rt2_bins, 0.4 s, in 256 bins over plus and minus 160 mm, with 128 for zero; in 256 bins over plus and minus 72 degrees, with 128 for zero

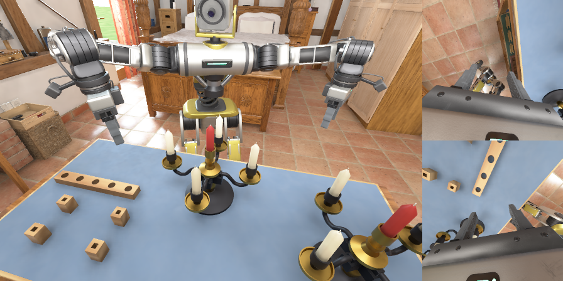R 426 -313 197, -3 9 -100, -93 -36 0, 70. L 371 340 166, 0 0 -100, 66 -75 0, 67. Base. Camera 889 -120 488, -80 10 -59, 12 99 1

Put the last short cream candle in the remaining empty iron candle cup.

0 90 109 107 120 125 140 93 128 128 128 128 128 128 100 128 128 128
